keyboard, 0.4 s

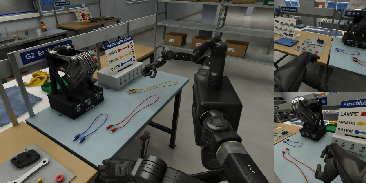R 71 584 1200, -23 76 -60, -93 -1 36, 12, tips 17 28 107, 17 66 108, 6 43 74, -10 40 66, -21 39 60. L -68 581 469, 0 77 64, 100 1 -1, 96, tips 15 12 123, 21 -106 124, 4 -106 125, -13 -107 122, -28 -104 102. Base. Camera 757, 0 50 87, 100 0 0

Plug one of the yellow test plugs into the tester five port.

R> a6 s3 x1 L> a6 f4 s3 B 77 52 -5.2
